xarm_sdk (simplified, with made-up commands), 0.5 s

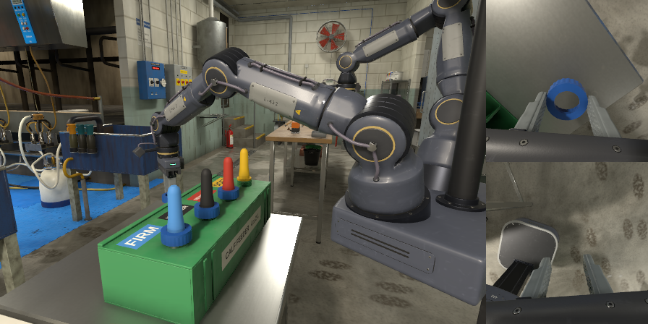R 422 -219 256, 0 0 -100, 41 -91 0, 42. L 631 375 66, 0 -1 -100, 98 -18 0, 53. Base. Camera -215 736 382, 77 -59 -23, -61 -79 0
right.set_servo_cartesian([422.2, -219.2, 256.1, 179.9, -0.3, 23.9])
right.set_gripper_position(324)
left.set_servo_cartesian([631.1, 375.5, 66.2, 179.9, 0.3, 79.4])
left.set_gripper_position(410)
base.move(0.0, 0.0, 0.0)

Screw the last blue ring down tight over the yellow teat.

right.set_servo_cartesian([422.0, -219.4, 256.1, 180.0, -0.3, 23.9])
left.set_servo_cartesian([584.6, 336.1, 171.3, 180.4, 0.5, 98.1])
left.set_gripper_position(337)
base.move(0.1, 0.0, 0.0)
